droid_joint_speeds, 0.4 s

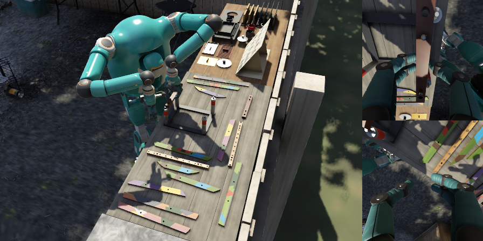R joints 78 62 -56 115 88 -96 86, 420 -185 951, 0 1 -100, 96 -29 0, 32, tips 0 -25 145, 12 24 146, -12 24 146. L joints 119 38 -107 126 -87 56 -38, 299 32 897, 0 1 -100, -82 -57 0, 17, tips 0 17 145, 12 -17 146, -12 -17 147. Torso joints 470. Base. Camera 1601 -770 2134, -61 40 -69, 56 82 -2

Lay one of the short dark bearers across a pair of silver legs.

[0.00, 0.00, 0.00, 0.00, 0.00, 0.00, 0.00, 0.74, 0.000, 0.000, 0.000, 0.000, 0.000, 0.000, 0.000, 0.000, 0.000, 0.00, -0.04, 0.00, -0.01, 0.00, 0.01, 0.03, 0.98, 0.000, 0.000, 0.000, 0.000, 0.000, 0.000, 0.000, 0.000, 0.000, 0.000, 0.000, 0.000, 0.000]
